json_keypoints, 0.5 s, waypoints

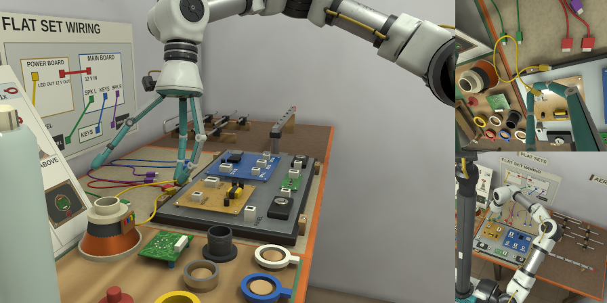R 609 123 811, -5 25 -97, -71 -69 -14, 94, tips 0 -138 177, 11 5 201, -10 4 201. Base. Camera 321 669 1042, 32 -90 -29, -94 -33 1
{"arm": {"points": [614.8, 93.4, 927.5, 649.3, 162.3, 819.2, 567.9, 83.6, 803.5], "thumb": [0.0, -138.1, 177.0], "index": [10.5, 4.8, 201.2], "middle": [-10.2, 4.2, 201.0]}, "base": [0.0, 0.0, 0.000]}

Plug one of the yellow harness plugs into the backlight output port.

{"arm": {"points": [598.2, 57.4, 923.4, 614.1, 162.8, 849.4, 573.0, 87.6, 799.7], "thumb": [0.0, -138.2, 176.9], "index": [-5.0, 3.2, 196.4], "middle": [5.6, 2.6, 195.7]}, "base": [0.0, 0.1, 0.000]}
